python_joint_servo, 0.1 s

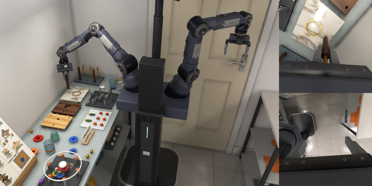R joints 47 -23 -5 94 -14 93 -55, 149 -468 510, 0 0 -100, 0 -100 0, 110. L joints 53 45 -52 73 40 58 106, 136 718 162, 0 0 -100, -51 86 0, 19. Torso joints 581. Base. Camera -1380 -196 1165, 81 18 -56, 22 -97 2
right.servo_j([0.825, -0.408, -0.084, 1.645, -0.247, 1.622, -0.954])
right.gripper.move(0.110)
left.servo_j([0.920, 0.787, -0.906, 1.278, 0.698, 1.016, 1.843])
left.gripper.move(0.019)
torso.move(0.581)
base.move(0.000, 0.000, 0.000)

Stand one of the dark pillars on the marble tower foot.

left.servo_j([0.927, 0.802, -0.895, 1.284, 0.709, 0.996, 1.834])
left.gripper.move(0.000)
